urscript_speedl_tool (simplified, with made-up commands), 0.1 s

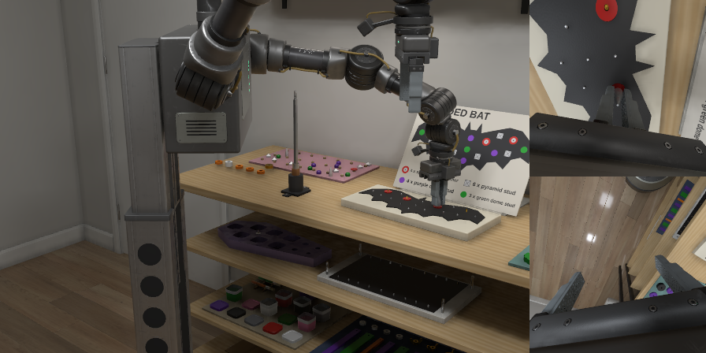R 264 229 1216, 0 100 0, 6 0 100, 110. L 485 631 1792, 0 100 0, 91 0 43, 13. Base. Camera 679, -1 29 96, 100 2 0

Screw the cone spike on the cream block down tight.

right: speedl(in_tool([0.000, 0.000, 0.000, 0.00, 0.00, 0.00]), a=5)
right: rq_move(0)
left: speedl(in_tool([0.000, 0.000, 0.000, 0.00, 0.00, 2.05]), a=5)
left: rq_move(255)
set_base([0.000, 0.000, 0.00])
